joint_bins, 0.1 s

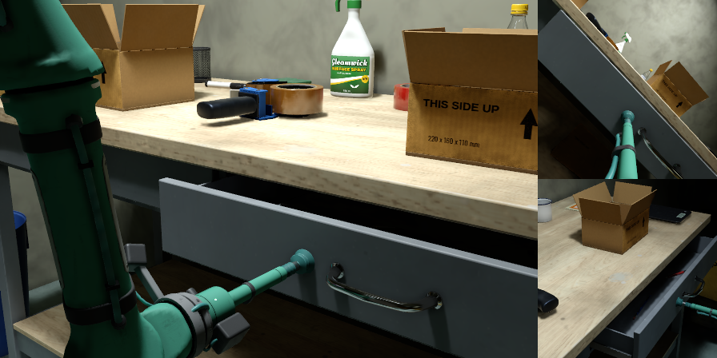R joints 87 24 81 67 -11 -101 160, 297 -565 777, 71 -70 0, -39 -40 83, 0. Torso joints 510. Camera -439 -443 1095, 96 -9 -27, -10 -100 0

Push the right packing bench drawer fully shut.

129 127 129 129 128 127 128 0 128
